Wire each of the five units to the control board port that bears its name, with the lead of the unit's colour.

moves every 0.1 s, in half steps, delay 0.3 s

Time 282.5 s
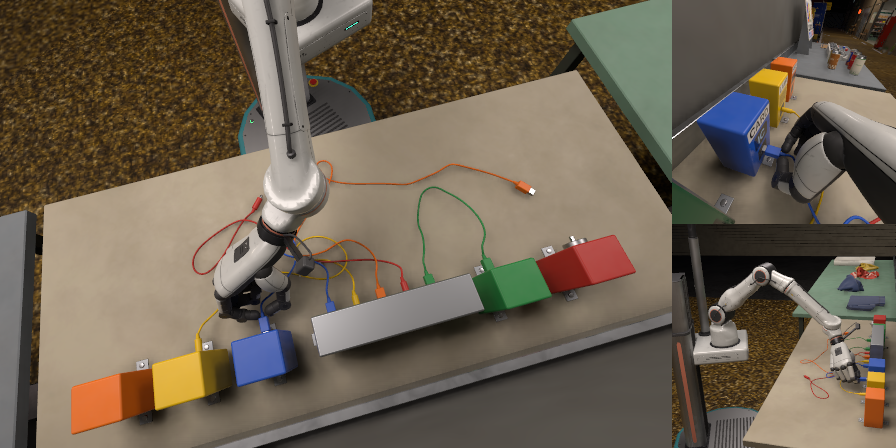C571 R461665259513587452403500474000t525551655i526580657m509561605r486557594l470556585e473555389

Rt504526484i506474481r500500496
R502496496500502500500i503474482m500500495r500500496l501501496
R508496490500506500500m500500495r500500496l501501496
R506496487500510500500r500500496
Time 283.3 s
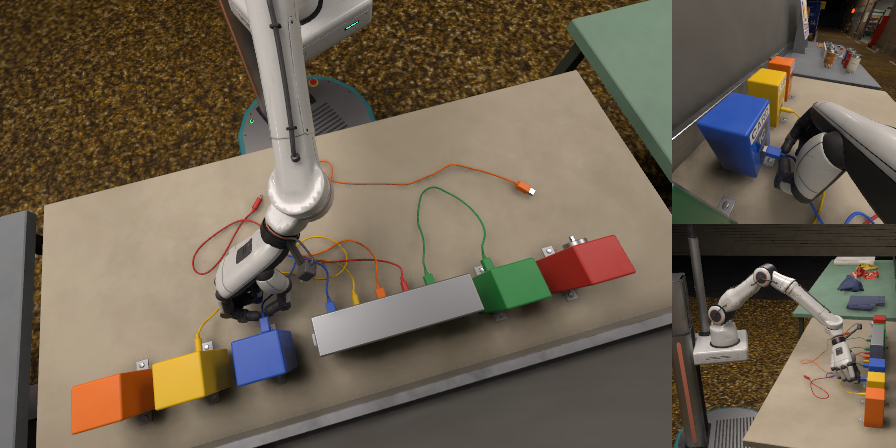C571 R461665258510587451402500480000t521551655i526580658m509562596r486557587l470557578e475558387

hold
Rm500501497r499501497l500501497
Rt507526486i506474483m500502498r500502498
R506490487
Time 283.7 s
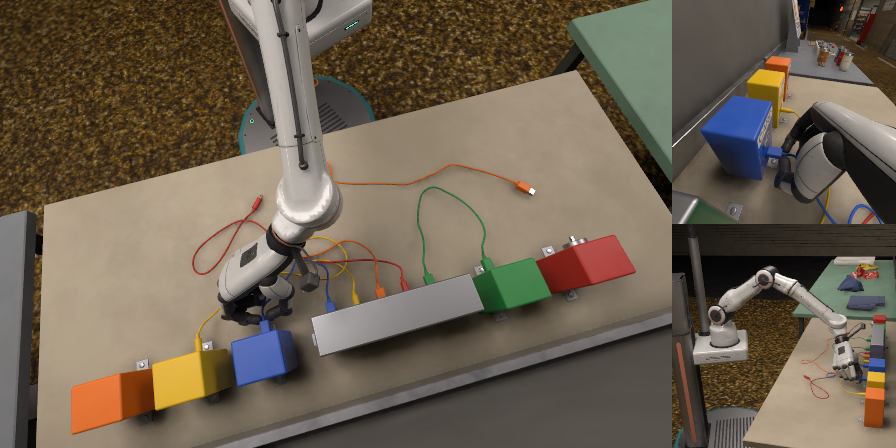C571 R462665256508587451401501485000t521552654i526580658m509562592r486558583l470558575e476560386

R503492489499494503500
R500492493499490503500r499502499
R497494499498488501500
R496494500498490501500
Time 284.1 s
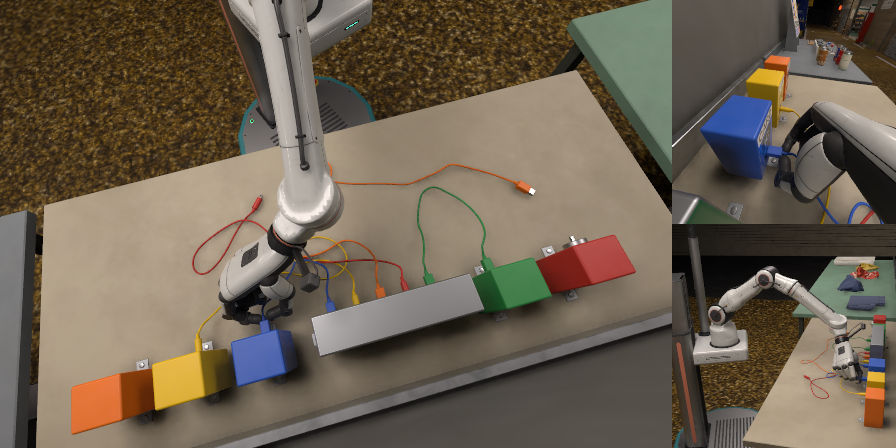C571 R462665256508587451401501485000t522553654i526579657m509564589r486560580l469559572e476560386

R496494500501492502500
R497494499501496502500
hold
hold
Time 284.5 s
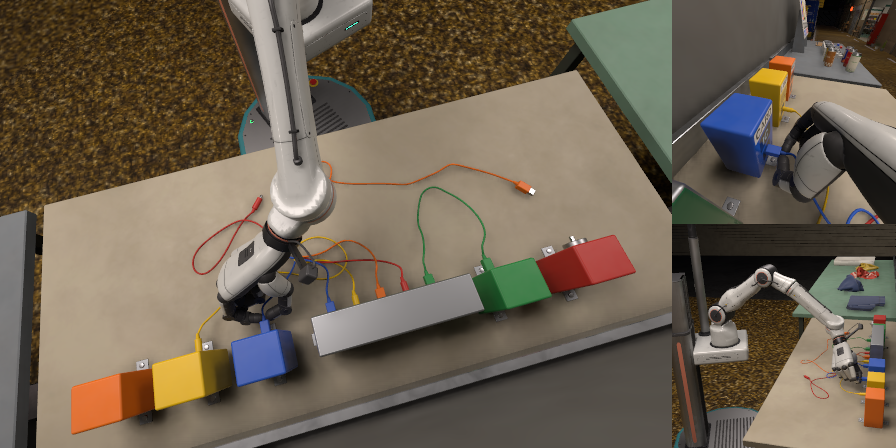C571 R462665257512587451403501478000t525553655i526578656m509564589r485561579l469559572e474557387

Rt503524487i505478486m500500501r500500501l500500501
Rt501510494i502492493m500499507r500498506l501500504
Rt500494500i499508499m500498514r500496512l501497509
Rt499488502i498514500m499500509r500499508l501497510
Rt499487503i498515501m500500504r500499504
Rt500492500m500500503r500500503l501499504
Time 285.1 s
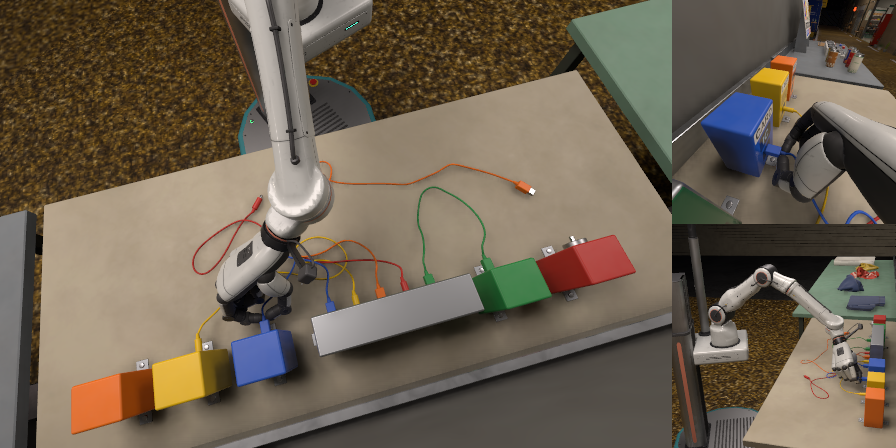C571 R462665257512587452403501477000t525552654i526578656m509562593r486559583l469559575e474557387

Rt500498498i499502500m500500503r500500503
Ri500499500m500500505r500500503
Rt500501500r500499502
hold
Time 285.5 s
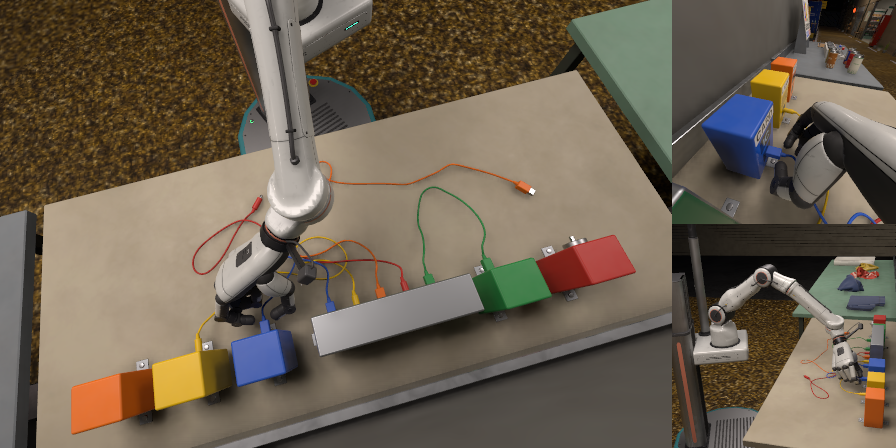C571 R461665257512587451403500477016t524540656i524593657m509562602r486558591l470556584e474557387

R499484506
R497462511
R496446517500492500500
R492448521504478502500
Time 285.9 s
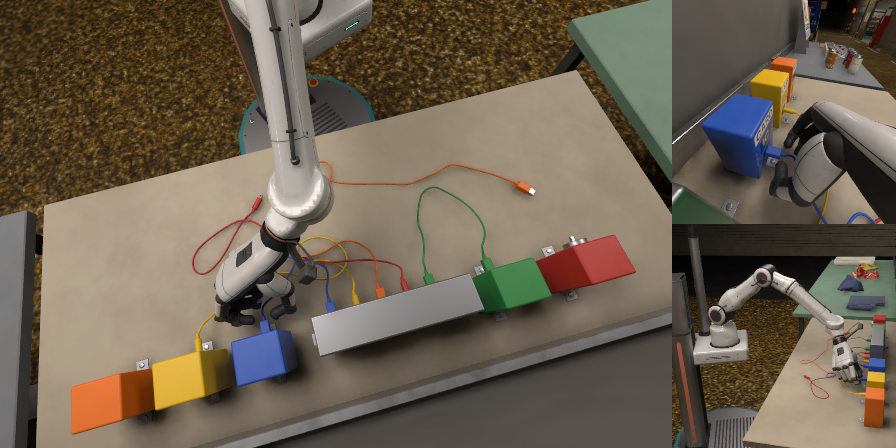C571 R461665257511587451403500477015t524541655i524592657m509562605r486557593l470555584e474557387

R490460525507470503500
R491472524509466504500
R491478524512466504500
R491482524512468504500
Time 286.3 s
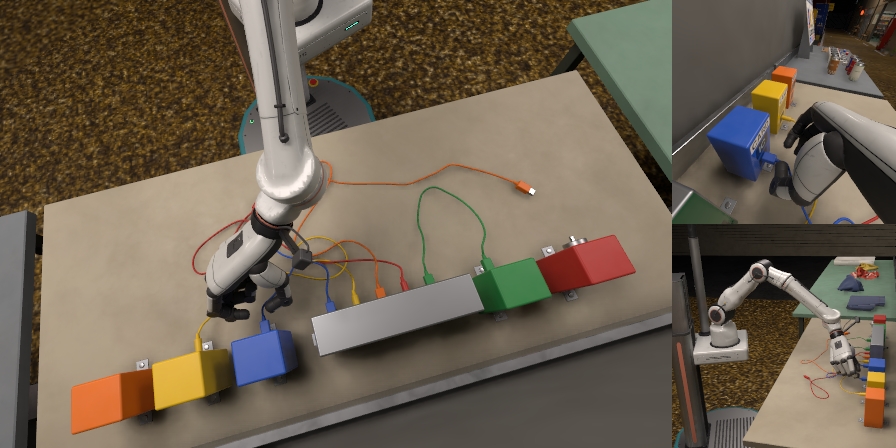C571 R460656260514587453405499470015t524541655i524592657m509562606r486557593l470555584e472550393

R490484522515468505500
R492488521515466505500
R491488520515466502500
R492490521515470502500
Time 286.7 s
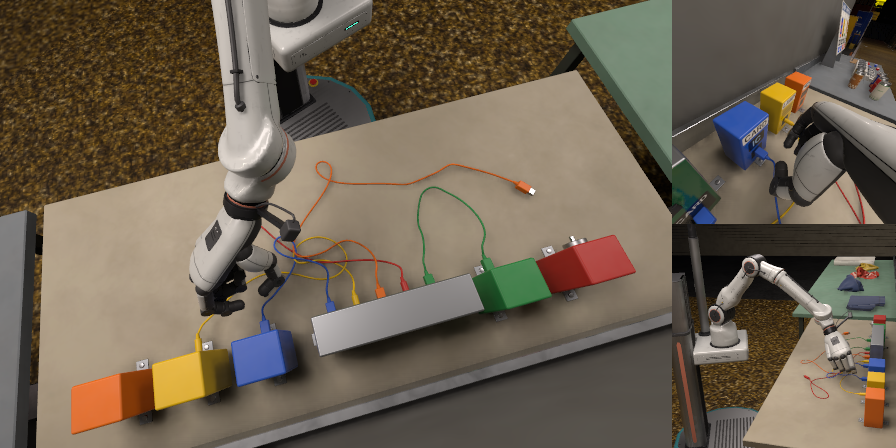C571 R459651266522592467417500444015t524541655i524592657m509562606r486557593l470555584e467543400

R493488519515468502500
R493490519517468501500
R491492520518468498500
R494492520517466497500
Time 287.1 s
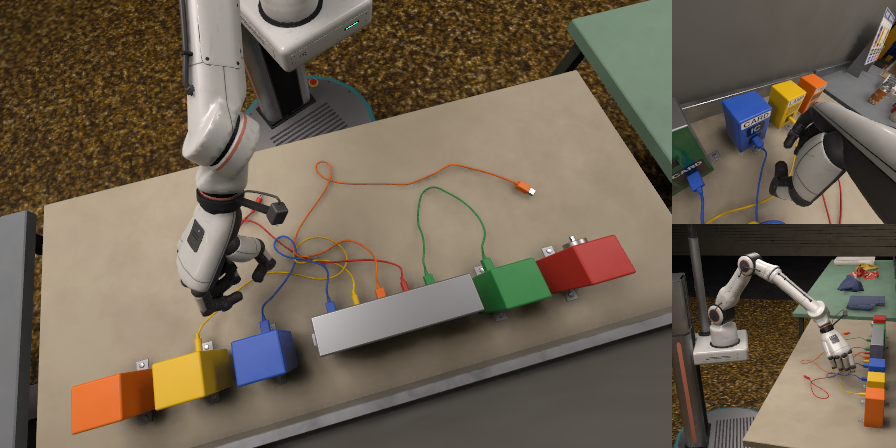C571 R457649270525595481431504428015t524541655i524592657m509562606r486557593l470555584e464542402

R493494519514466496500
R491496520514466496500
R492498521515466493500
R494498520514466492500
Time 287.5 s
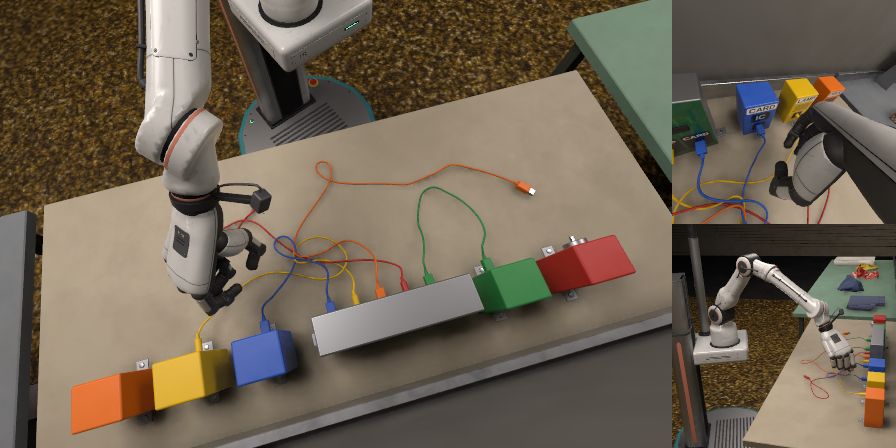C571 R455648276527596502453515413015t524541655i524592657m509562606r486557593l470555584e459543401

R492500521513466490500
R492500521510468489500
R492502521509468488500
R491502520508466486500
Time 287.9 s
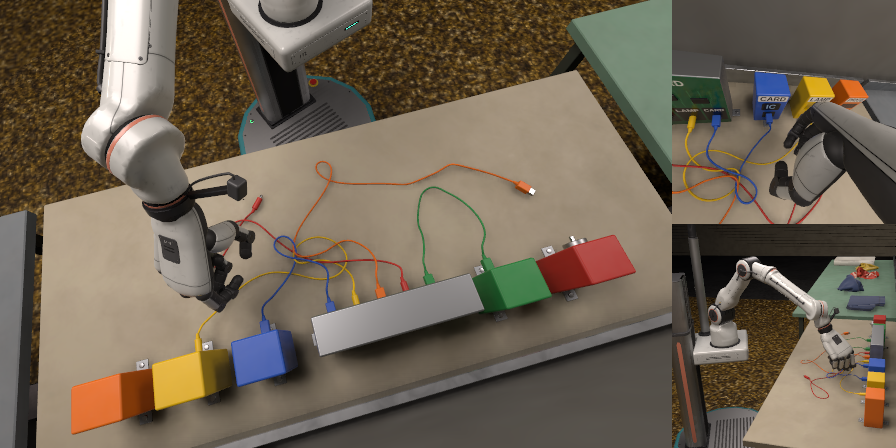C571 R454648280527595517474524406015t524541655i524592657m509562606r486557593l470555584e456546398

R491504520504466483500
R494504520501468483500
R495506522501468483500
R494506520499468484500
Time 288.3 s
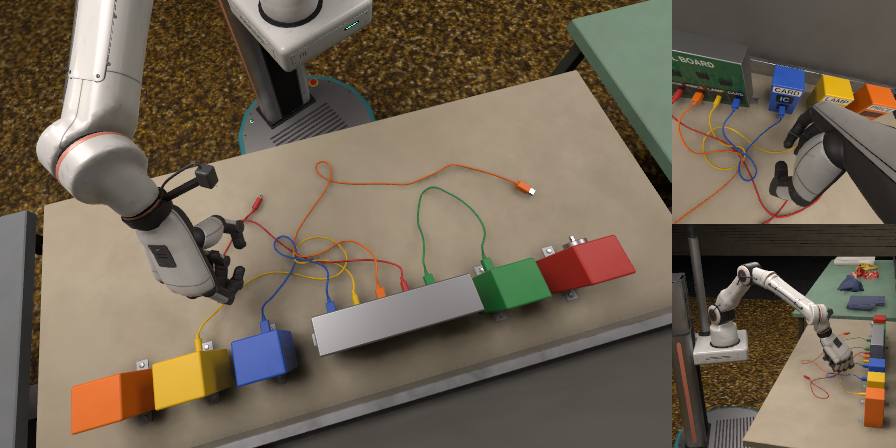C571 R452648285529590532505532405014t524541655i524592657m509562606r486557593l470555584e449553393

R494508520498468485500
R492508521497468483500
R492508521497468483500
R494508520494468483500
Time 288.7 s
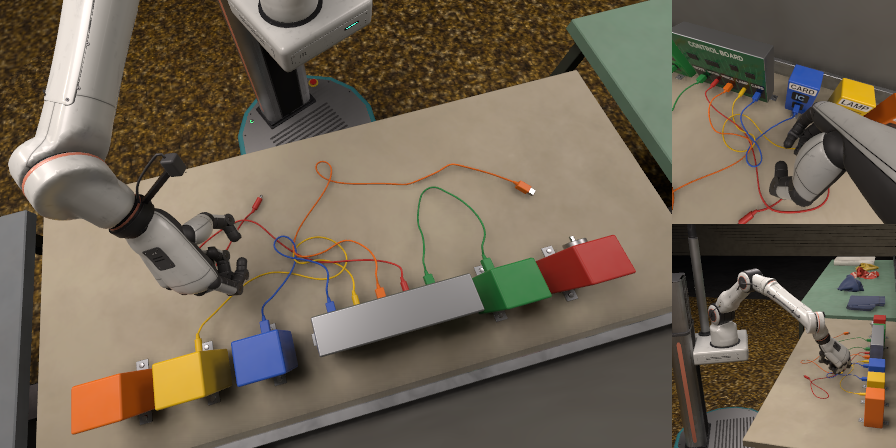C571 R451650289531587539532529410014t524541655i524592657m509562606r486557593l470555584e444559389

R494508520492468484500
R494510520493468485500
R494510520493468488500
R493510523493468488500
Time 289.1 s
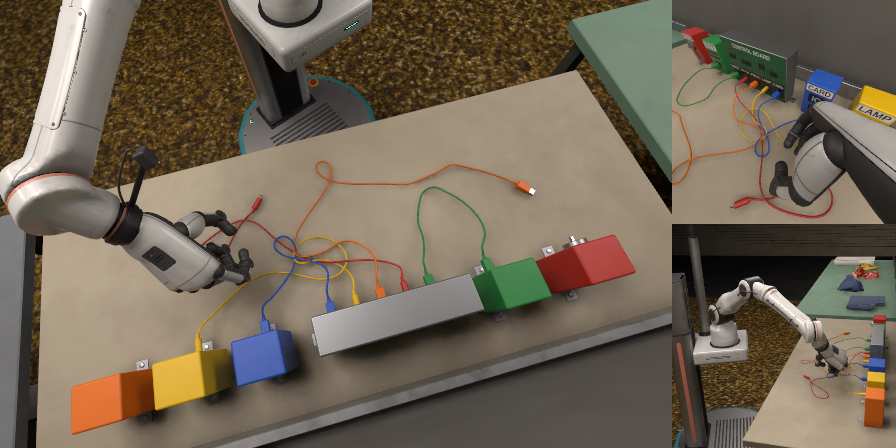C571 R449651293531585542556519420014t524541655i524592657m509562606r486557593l470555584e439567385

R492510526493468488500
R494512528493466488500
R494512528494468490500
R494512525496472493500
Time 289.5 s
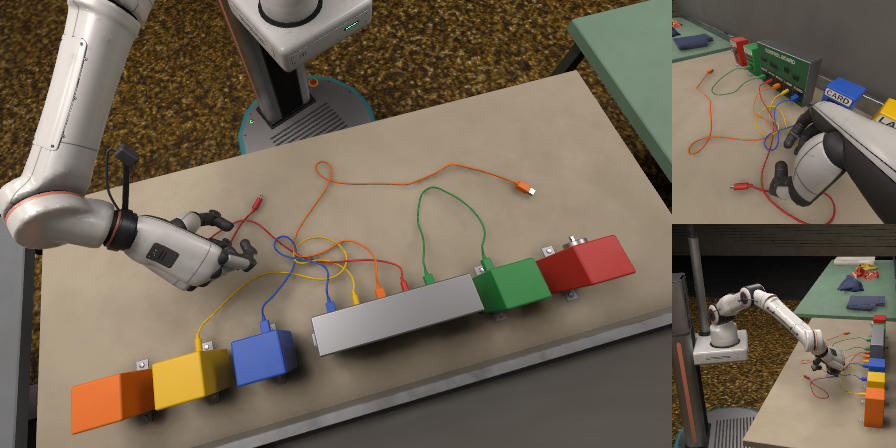C571 R447654298527586544576509435014t524541655i524592657m509562606r486557593l470555584e436575382

R494510525498476497500
R497508521499482498500
R498504515500488500500
hold
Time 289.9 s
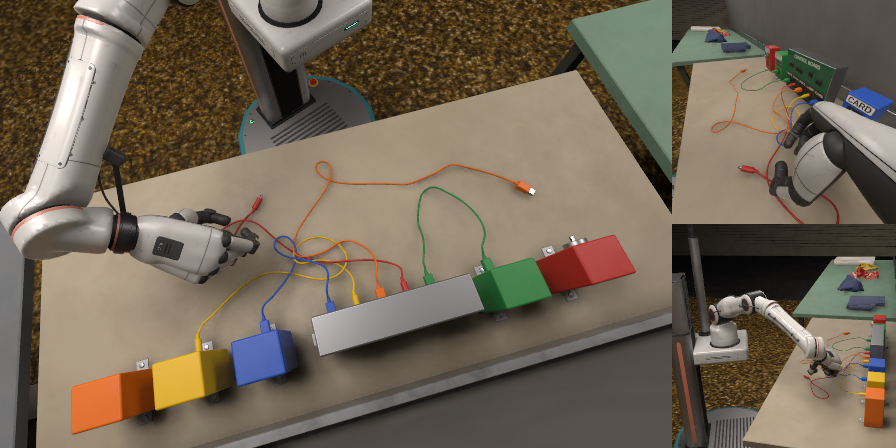C571 R446657302524587544588501452014t524541655i524592657m509562606r486557593l470555584e435580380

hold
hold
hold
hold
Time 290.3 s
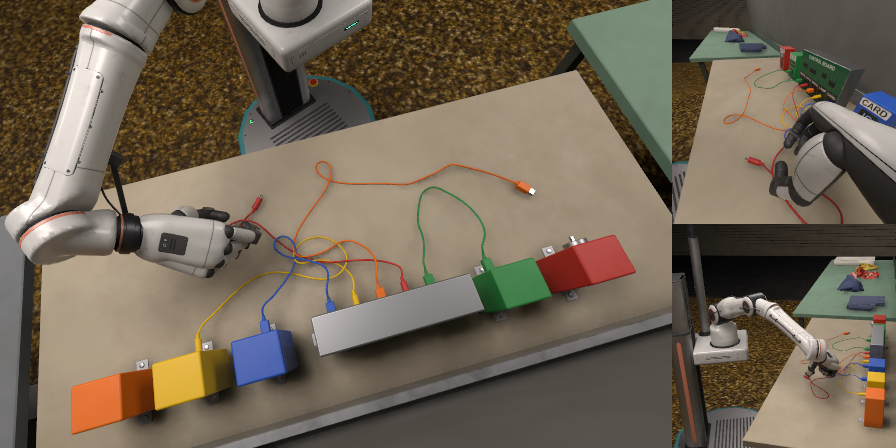C571 R445658305520587545592500461014t524541655i524592657m509562606r486557593l470555584e435582379

R502498503
hold
R502498503
hold
hold
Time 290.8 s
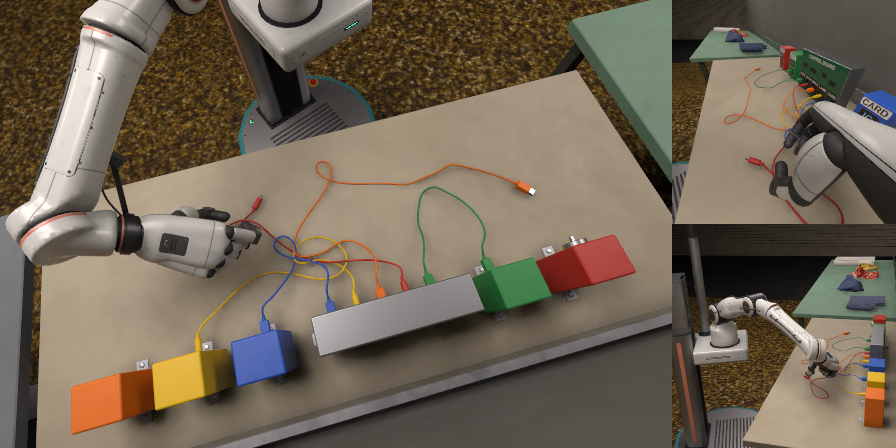C571 R445658305520587546592500461014t524541655i524592657m509562606r486557593l470555584e436582379

R503506517
R508518532
R512528546
R514536553
R513536548
